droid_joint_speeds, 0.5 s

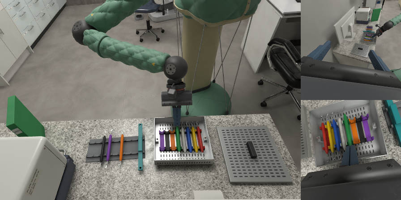R joints -14 67 -5 133 29 -73 -118, 576 -475 41, 55 -17 -82, -30 -95 0, 0. L joints 54 26 -23 102 96 -79 132, 810 67 444, 10 -92 -37, -95 2 -31, 110. Torso joints 695. Base. Camera 955 -644 643, -65 13 -75, 28 96 -8

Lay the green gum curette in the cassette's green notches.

[-0.01, -0.02, -0.01, -0.01, -0.02, 0.01, -0.01, 1.00, 0.00, 0.00, 0.00, 0.00, 0.00, 0.00, 0.00, 0.00, 0.001, 0.000, 0.000, 0.000]
